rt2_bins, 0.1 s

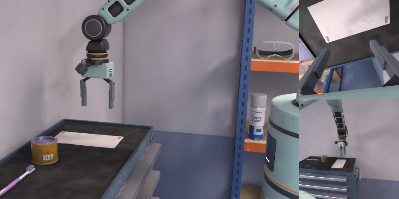R 677 -34 103, 0 0 -100, 99 -12 0, 80. Camera 272 1157 413, 19 -95 -23, -98 -21 2

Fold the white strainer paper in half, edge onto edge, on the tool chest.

0 131 132 124 128 128 133 0
